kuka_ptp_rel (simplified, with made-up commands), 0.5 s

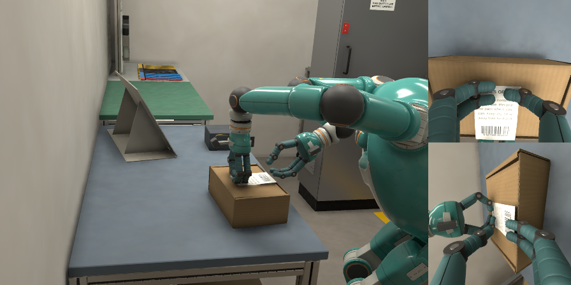R joints 125 5 -83 102 -150 91 99, 421 268 123, 78 40 -49, -42 -25 -87, 20, tips 0 -19 146, 12 18 146, -12 18 146. L joints 125 85 -97 102 -76 80 -21, 518 317 84, 1 1 -100, 48 -88 0, 11, tips 0 15 129, 12 -14 130, -12 -14 130. Torso joints 371. Base. Camera 348 1451 566, 20 -93 -31, -97 -22 5

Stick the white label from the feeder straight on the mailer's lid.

R: PTP_REL {A1 -0.05, A2 -0.27, A3 -2.15, A4 1.25, A5 -0.59, A6 0.29, A7 2.57}
R: GRIP(19.6)
L: PTP_REL {A1 2.23, A2 0.60, A3 1.37, A4 -0.34, A5 1.34, A6 3.38, A7 -0.17}
L: GRIP(22.7)
L: SET_thumb({thumb_x 0.0, thumb_y 1.9, thumb_z 0.8})
L: SET_middle({middle_x 0.0, middle_y -1.6, middle_z 0.0})
